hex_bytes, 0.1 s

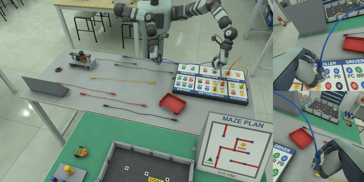R 113 728 924, 49 87 -3, -44 22 -87, 2, tips 15 29 90, 15 49 92, 5 38 53, -9 36 47. L 418 726 859, -49 87 11, -17 -22 96, 2, tips 15 -28 90, 17 -48 91, 6 -38 53, -9 -36 47. Base. Camera 925, -4 73 69, 100 5 0

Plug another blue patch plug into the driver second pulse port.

8917E18607D9894808FFF80080080080080080080080080080080080084C7F98248158427FAFFF800800800800800800800800800800800800800800800
